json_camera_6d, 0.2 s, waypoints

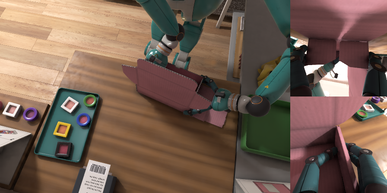R -12 -64 883, -54 76 38, -79 -61 10, 5, tips 0 -9 143, 12 12 145, -12 13 146. L 198 -4 846, -73 -15 67, -47 82 -33, 126, tips 0 82 142, 12 -83 141, -12 -86 139. Base. Camera 817, -1 -39 -92
{"right": {"position": [-0.012, -0.064, 0.883], "rotation": [-0.308, 0.240, -0.921, -0.786, -0.610, 0.104], "gripper": 0.005, "thumb": [0.000, -0.009, 0.143], "index": [0.012, 0.012, 0.145], "middle": [-0.012, 0.013, 0.146]}, "left": {"position": [0.198, -0.004, 0.846], "rotation": [0.501, 0.554, 0.665, -0.472, 0.819, -0.327], "gripper": 0.126, "thumb": [0.000, 0.082, 0.142], "index": [0.012, -0.083, 0.141], "middle": [-0.012, -0.086, 0.139]}, "base": [0.000, 0.000, 0.000]}

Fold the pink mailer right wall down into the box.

{"right": {"position": [-0.014, -0.062, 0.887], "rotation": [-0.311, 0.232, -0.922, -0.821, -0.554, 0.138], "gripper": 0.000, "thumb": [0.000, -0.005, 0.141], "index": [0.012, 0.008, 0.144], "middle": [-0.012, 0.006, 0.144]}, "left": {"position": [0.197, -0.003, 0.847], "rotation": [0.502, 0.552, 0.665, -0.469, 0.821, -0.327], "gripper": 0.126, "thumb": [0.000, 0.079, 0.143], "index": [0.012, -0.079, 0.143], "middle": [-0.012, -0.082, 0.141]}, "base": [0.000, 0.000, 0.000]}
